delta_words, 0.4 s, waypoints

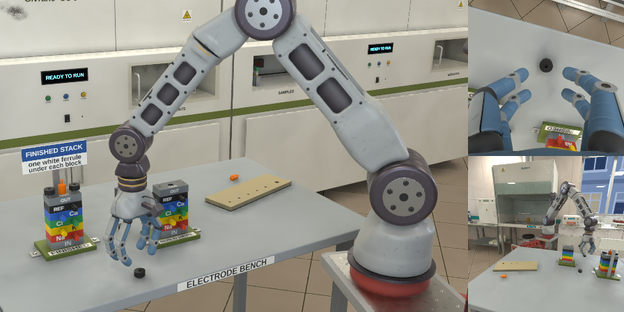R -194 644 1237, 0 100 1, -66 1 -75, 48, tips 19 -32 146, 18 32 147, -18 32 146, -18 -32 146. Base. Camera 699, 1 32 95, 100 -3 0

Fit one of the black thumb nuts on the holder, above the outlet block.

R down 13 near 1 tipaway 0 open 1t500500500i500500500m500501500r500500500 B500500500
